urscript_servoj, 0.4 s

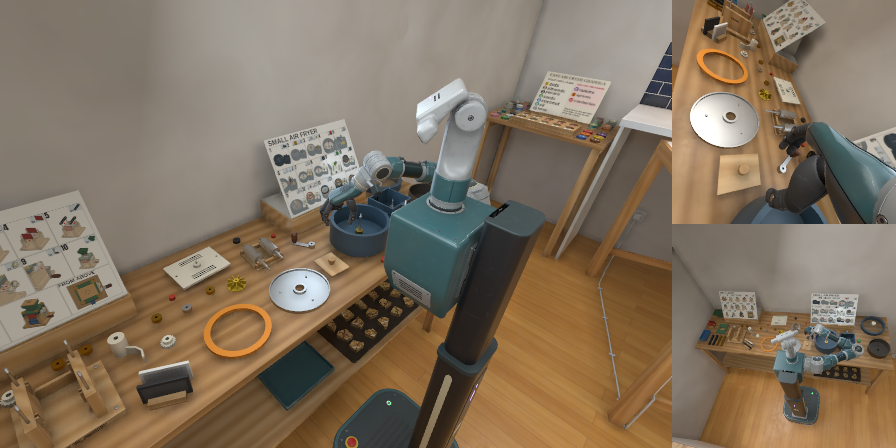R joints 64 57 -59 133 70 -70 22, 423 -66 178, 4 0 -100, 64 77 3, 59, tips 15 10 124, 24 83 125, 7 84 125, -10 40 66, -21 39 60. Torso joints 684. Base. Camera -238 648 815, 57 -61 -55, -70 -71 5
servoj([1.1226, 0.9944, -1.0347, 2.3261, 1.2280, -1.2252, 0.3753])
rq_move(99)
set_thumb([0.015, 0.010, 0.124])
set_index([0.024, 0.083, 0.125])
set_middle([0.007, 0.084, 0.125])
set_ring([-0.010, 0.040, 0.066])
set_little([-0.021, 0.039, 0.060])
set_torso([0.684])
set_base([0.000, 0.000, 0.0000])

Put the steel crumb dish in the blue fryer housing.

servoj([1.1787, 0.6523, -1.1292, 2.2861, 1.0481, -1.3851, 0.6239])
rq_move(100)
set_little([-0.021, 0.039, 0.059])
set_base([0.000, 0.000, 0.0001])
